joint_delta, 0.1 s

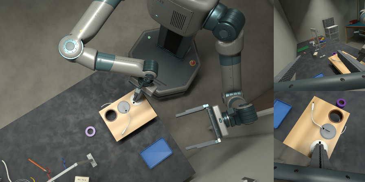R joints 86 7 -98 121 -118 96 119, 494 54 95, 39 -2 -92, -8 -100 -1, 2. L joints 17 30 31 134 83 -86 160, 537 317 310, 73 -65 -22, -68 -72 -11, 128. Torso joints 668. Base. Camera 693 194 1365, -18 -12 -98, -54 84 -1

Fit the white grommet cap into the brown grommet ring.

R503500503500504502499498 B500500500
